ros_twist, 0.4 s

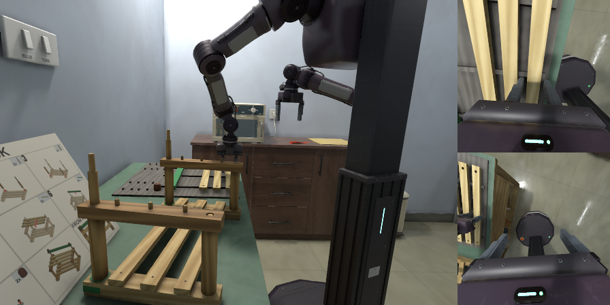R 376 -13 282, 0 0 -100, 0 -100 0, 110. L 386 279 46, -1 0 -100, -34 -94 0, 41. Base. Camera -670 709 367, 91 -37 -21, -37 -93 3

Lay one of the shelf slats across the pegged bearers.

right_twist: {linear: {x: 0.000, y: 0.000, z: 0.000}, angular: {x: 0.00, y: 0.00, z: 0.00}}
right_gripper: {position: 0.110}
left_twist: {linear: {x: 0.026, y: -0.010, z: -0.039}, angular: {x: 0.00, y: 0.00, z: 0.00}}
left_gripper: {position: 0.041}
cmd_vel: {linear: {x: 0.000, y: 0.000}, angular: {z: 0.000}}
